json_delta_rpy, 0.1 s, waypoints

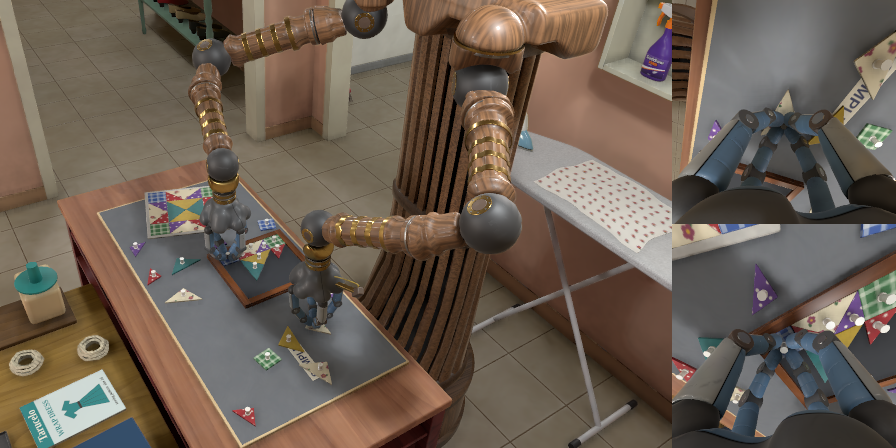R 598 -61 921, 0 0 -100, -30 95 0, 16, tips 0 -18 179, 17 0 179, 0 17 179, -17 0 178. L 506 262 913, 0 0 -100, 27 96 0, 6, tips 0 12 179, 13 0 178, 0 -13 179, -13 0 179. Base. Camera 1103 1229 2078, -44 -66 -61, -86 51 6

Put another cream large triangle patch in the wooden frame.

{"right": {"position": {"x": -0.2, "y": 0.3, "z": 3.4}, "rotation": {"roll": 0.0, "pitch": 0.4, "yaw": 0.3}, "thumb": {"thumb_x": 0.0, "thumb_y": -0.4, "thumb_z": 0.1}, "index": {"index_x": -0.2, "index_y": 0.0, "index_z": 0.1}, "middle": {"middle_x": 0.0, "middle_y": 0.7, "middle_z": 0.2}, "ring": {"ring_x": 0.1, "ring_y": 0.0, "ring_z": 0.1}}, "left": {"position": {"x": -0.2, "y": 0.3, "z": 3.1}, "grip": 0.00, "thumb": {"thumb_x": 0.0, "thumb_y": -11.7, "thumb_z": -6.3}, "index": {"index_x": -15.2, "index_y": 0.1, "index_z": -9.1}, "middle": {"middle_x": 0.0, "middle_y": 17.5, "middle_z": -10.1}, "ring": {"ring_x": 16.6, "ring_y": -0.3, "ring_z": -9.3}}, "base": {"forward": -0.2, "left": -0.1, "turn_left": 0.0}}
